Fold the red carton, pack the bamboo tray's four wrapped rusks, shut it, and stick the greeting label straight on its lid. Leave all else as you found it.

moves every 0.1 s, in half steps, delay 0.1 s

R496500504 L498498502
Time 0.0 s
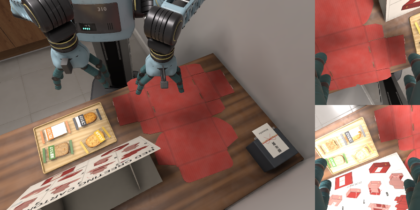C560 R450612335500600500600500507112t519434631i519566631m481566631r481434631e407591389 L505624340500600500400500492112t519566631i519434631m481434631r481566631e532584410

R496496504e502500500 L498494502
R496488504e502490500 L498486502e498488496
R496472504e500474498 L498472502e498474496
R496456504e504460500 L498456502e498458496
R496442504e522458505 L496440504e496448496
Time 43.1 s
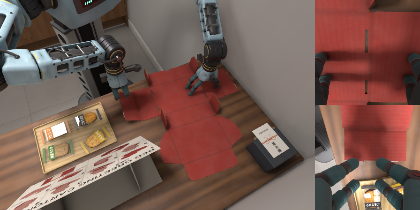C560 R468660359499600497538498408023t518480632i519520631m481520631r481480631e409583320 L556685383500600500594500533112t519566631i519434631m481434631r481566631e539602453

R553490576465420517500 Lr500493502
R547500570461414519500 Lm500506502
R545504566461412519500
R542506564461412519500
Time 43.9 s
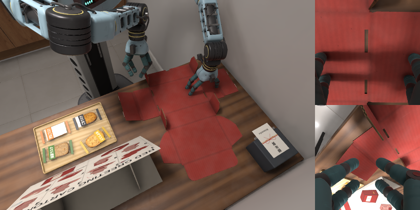C560 R486658383503587451598488486023t518480632i519520631m481520631r481480631e457575350 L556685383500600500594500533112t519566631i519433631m481434631r481566631e539602453

R534506553467428515500
R526504541472442513500
R519504529482458509500 Lm500507502
R511502516490476504500 Lt500495502
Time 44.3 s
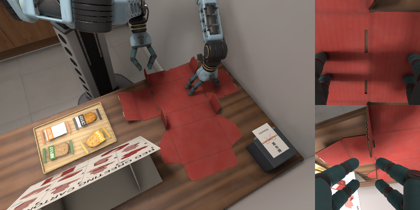C560 R491658390516579441597497523023t518480632i519520631m481520631r481480631e463575361 L556685383500600500594500533112t519566631i519433631m481434631r481566631e539602453

hold
hold
Li500510503r500494503
hold
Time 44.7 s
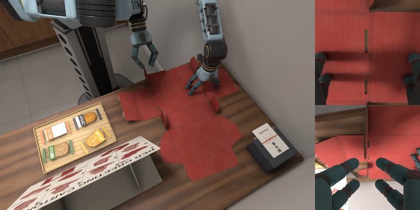C560 R492659392521576439594500533023t518480632i519520631m481520631r481480631e464575364 L556685383500600500594500533112t519566631i519434631m481434631r481566631e539602453

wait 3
R500502498 Lr500493502
Li500509504
Lm500506503
hold
R500500500 Li500510504
Lm500507503
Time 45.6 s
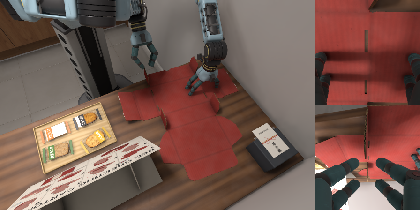C560 R492659392521577439594500533023t518480632i519520631m481520631r481480631e464575363 L556685383500600500594500533112t519566631i519433631m481433631r481566631e539602453

Rt500506499i500495499m500496500r500504500
R500508500m500495500r500505500
R500516500t500506500i500495500
R502528500t500505500i500496500m500495500r500505500 Li500511503m500507502
R502534500t500505500i500496500m500495500r500505500
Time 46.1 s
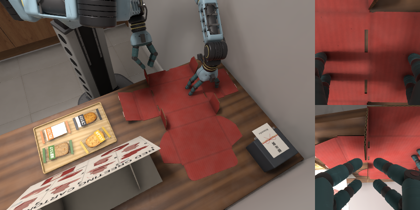C560 R492660392521576439594500533013t518486631i519516631m481516631r481484631e464576364 L556685383500600499594500533112t519566631i519433631m481434631r481566631e539602453

R502538500t500505500i500495500m500495500r500505500e506530504
R500538500t500505500m500495500r500505500e504542496 Lm500507502
R500534502t500505500i500496500m500495500r500505500e502540492
R500530500t500499500i500495500m500495500r500505500e502530498
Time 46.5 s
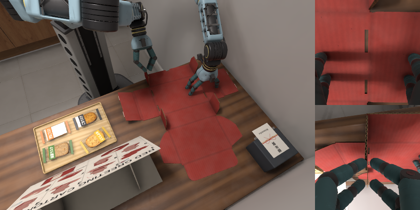C560 R492665392521576439594500533002t518492631i519511631m481510631r481489631e465580364 L556685383500600500594500533112t519566631i519434631m481434631r481566631e539602453

R500520500i500501500m500495500r500505500
Rt500506497i500494497m500495497r500505497 Lr500493503
Rt500517492i500481490m500482489r500518489
Rt500523487i500469480m500471479r500529479
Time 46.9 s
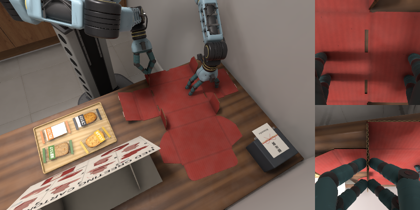C560 R492669392521576439594500533001t518493631i519509631m481506631r481493631e466584364 L556685383500600500594500533112t519566631i519434631m481434631r481566631e539602453

R502498496504500500500t500523486i500465476m500468477r500532477
R504494492506500502500m500469477
R507490484512500504500
R509486478516500505500
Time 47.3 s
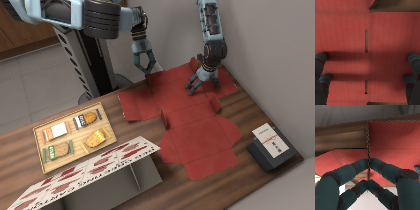C560 R492669392521577440594500533000t518496630i519508631m481505630r481495630e465584363 L556685383500600500594500533112t519566631i519434631m481434631r481566631e539602453

R513484467520500507500 Lm500507503
R517484461522500509500
R520484455526500509500 Lt501496502
R520488451528500509500
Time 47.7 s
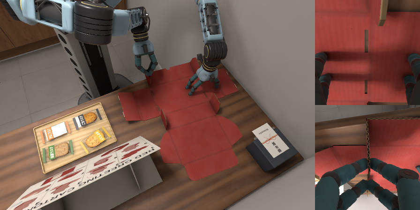C560 R494667388518584449594500533000t518496630i519508631m481505630r481495630e461581355 L556685383500600499594500533112t519566631i519434631m481434631r481566631e539602453

R520492447528500509500
R520498445528500509500 L500520504502502500500t500495502
R520504445528502509500 L498520506i500510503
R522510445528502509500
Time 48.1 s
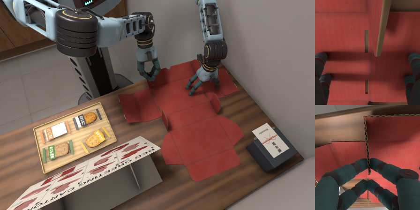C560 R496666380513592463594500533000t518496630i519508631m481505630r481495630e453580344 L556685383500600499594500534112t519566631i519434631m481434631r481566631e539602453

R520518445526500509500 Lm500506502r500493502
R518524449526500509500
R516530451524500509500 Lt499495501
R514536457524500509500
